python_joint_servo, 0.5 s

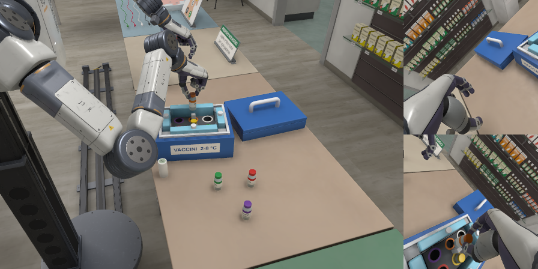R joints 38 26 -52 119 24 -89 43, 492 -47 188, -1 0 -100, 95 32 -1, 7, tips 16 32 124, 16 62 125, 6 45 63, -10 42 56, -22 41 51. L joints 97 61 -119 119 45 -49 69, 520 234 193, 0 0 -100, -98 19 0, 52, tips 15 -13 125, 24 -80 125, 6 -80 125, -10 -40 66, -21 -39 59. Torso joints 855. Base. Camera 295 -889 728, 20 75 -64, 96 -27 -1
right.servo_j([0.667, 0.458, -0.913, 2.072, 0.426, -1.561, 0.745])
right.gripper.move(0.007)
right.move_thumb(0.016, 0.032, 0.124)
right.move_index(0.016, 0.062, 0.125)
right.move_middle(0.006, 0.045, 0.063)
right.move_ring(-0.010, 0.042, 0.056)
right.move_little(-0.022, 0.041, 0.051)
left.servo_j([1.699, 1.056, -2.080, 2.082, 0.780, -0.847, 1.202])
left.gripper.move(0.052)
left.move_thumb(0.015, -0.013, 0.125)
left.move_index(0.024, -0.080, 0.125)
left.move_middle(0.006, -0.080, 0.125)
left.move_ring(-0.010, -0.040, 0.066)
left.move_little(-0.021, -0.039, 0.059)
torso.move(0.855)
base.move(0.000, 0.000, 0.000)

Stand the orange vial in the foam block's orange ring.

right.servo_j([0.656, 0.446, -0.926, 2.052, 0.398, -1.534, 0.749])
right.gripper.move(0.000)
right.move_thumb(0.017, 0.042, 0.121)
right.move_index(0.017, 0.052, 0.122)
right.move_ring(-0.011, 0.042, 0.056)
right.move_little(-0.021, 0.041, 0.052)
left.servo_j([1.699, 1.057, -2.080, 2.082, 0.781, -0.845, 1.201])
left.move_middle(0.007, -0.081, 0.125)
left.move_ring(-0.010, -0.040, 0.065)
left.move_little(-0.021, -0.040, 0.059)
